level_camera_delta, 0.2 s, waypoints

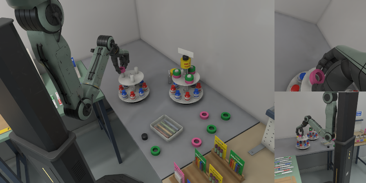R -193 683 1100, 0 100 0, 37 0 93, 37, tips 19 27 148, 31 84 149, 8 83 149, -14 52 68. Base. Camera 893, -9 62 78, 99 14 0

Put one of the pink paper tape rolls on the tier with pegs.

R500535500500500500486t501518496i499490499m499493497r500500500 B500500500
